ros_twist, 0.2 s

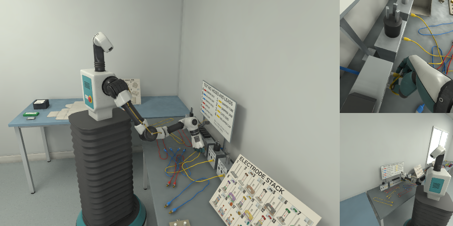R 479 -496 46, 50 6 -86, -52 -78 -36, 4, tips 17 33 106, 18 61 107, 6 44 72, -10 41 63, -21 39 57. Base. Camera -600 -1321 846, 63 69 -37, 75 -66 4

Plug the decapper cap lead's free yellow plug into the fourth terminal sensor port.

twist: {linear: {x: 0.001, y: -0.004, z: 0.006}, angular: {x: 0.00, y: 0.00, z: 0.00}}
gripper: {position: 0.012}
thumb: {thumb_x: 0.003, thumb_y: -0.009, thumb_z: -0.007}
index: {index_x: -0.001, index_y: 0.006, index_z: 0.003}
middle: {middle_x: 0.000, middle_y: -0.001, middle_z: 0.018}
ring: {ring_x: 0.001, ring_y: -0.005, ring_z: 0.008}
little: {little_x: 0.000, little_y: 0.000, little_z: 0.000}
cmd_vel: {linear: {x: 0.000, y: 0.000}, angular: {z: 0.00}}
